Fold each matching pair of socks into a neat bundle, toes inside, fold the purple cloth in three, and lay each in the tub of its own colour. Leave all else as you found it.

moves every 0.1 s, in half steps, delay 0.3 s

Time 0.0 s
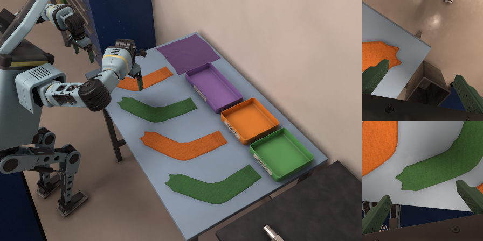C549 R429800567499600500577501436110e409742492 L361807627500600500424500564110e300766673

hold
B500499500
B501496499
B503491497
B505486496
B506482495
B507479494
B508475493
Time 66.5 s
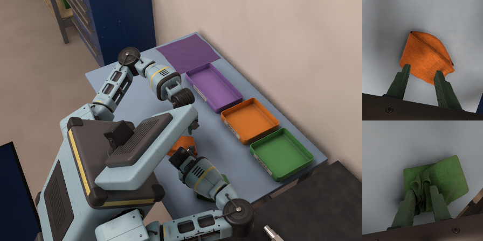C549 R510827445534594508593466510026e535771376 L492808495500600500406500467041e438752551

R479498496506496537500 L514502507
R479488498506498532500 L518502509
R480458499501498519500e500484491 L535502518498500499500
R490428502500496504500e500458504 L552504529496500498500
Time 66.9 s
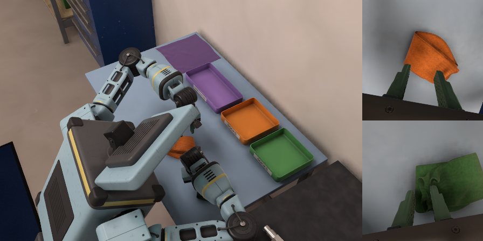C549 R506828445511599511599488511026e536775371 L494808496500600499406500467041e438753551

R525432513500494500500e499458502 L560506536496500498500
R564454524500492500503e499478502 L560506536496500498500
R587476532500492500500e500492504 L564504533496500498500
R592494532501492498500 L563506535496498498500
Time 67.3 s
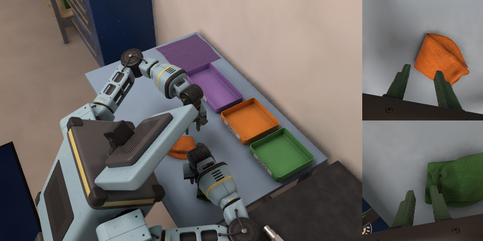C549 R503817445496599513599502514026e536771367 L503809501501600497406500467041e441754549

R592498535501492498500 L561502534495500497500
R594500536499492497504 L561504534495500497497
R595500534499492497500 L561506534496500498500
R595500534502492496500 L561504534496500498500e536502474
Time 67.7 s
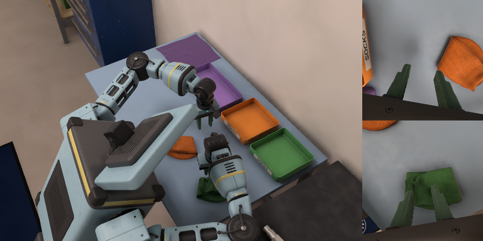C549 R522812452495599513598503520029e536770370 L517810509502600494406500467041e447757546

R595500534502492496500 L561504534497500496500
R592500535499492497504 L561502534497500496500
R586500534499492497500e485488555 L558504532496500498500
R579500530502492496500 L552504529
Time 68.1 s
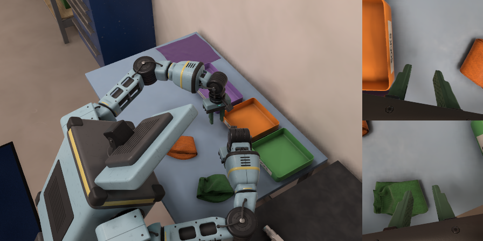C549 R540812458495599513597502525033e535771376 L529811516502600490406499467038e453758543

R568500524502494496500 L543504522499500497500
R553500519499496497500 L535502518499500497500
R530500511499498497500 L519502512
L505500503
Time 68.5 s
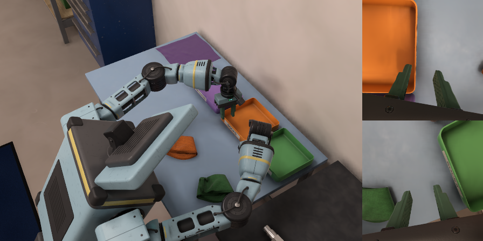C549 R559812465494599513595501531037e532769388 L542812523503599488406499467038e463761535

hold
hold
hold
B500501500
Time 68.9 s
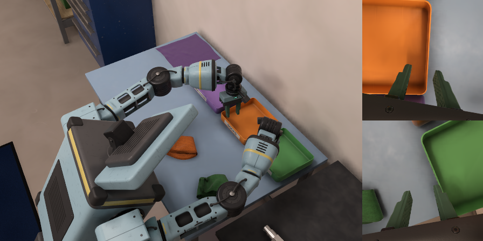C549 R566812468495599513594500533037e529768396 L546812525505599487406500467038e467762530

B500504501
B500506501
B500508502
B500511502
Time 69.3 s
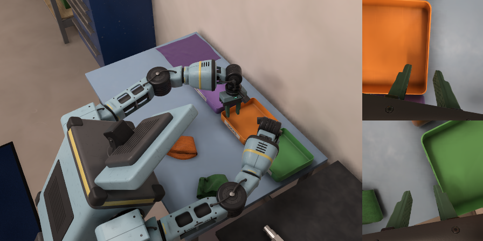C549 R566812468495599513594500533037e529768396 L546812526505599488406500467038e466762531

B500513502
B500515503
B501518504
B501520504
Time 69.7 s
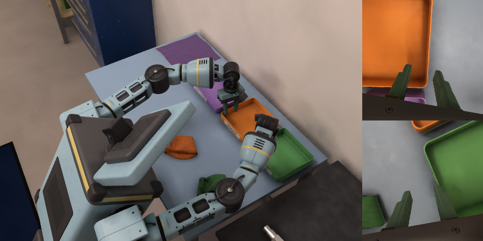C549 R564812474495599513594500534037e527768401 L544812531505599488406500466038e464762535

R501500503 L501502503 B500522504
B500524504
B500526505
B500527505
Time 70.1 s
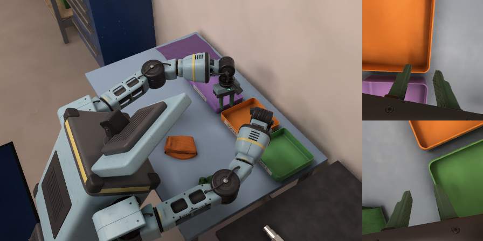C549 R560812484495599513594500535037e524768410 L539812540505599487406500465038e459762544

B501529506
B501531506
B500532506
B500533506
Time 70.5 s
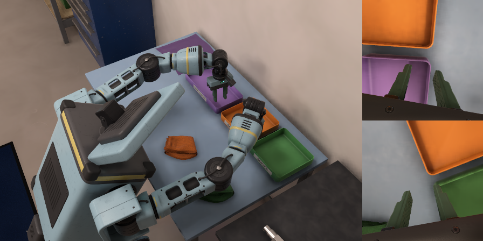C549 R554812497495599513593500536037e520768423 L532812553505599488407500464038e452762556

B500535507
B501536507
B501537507
B500538507
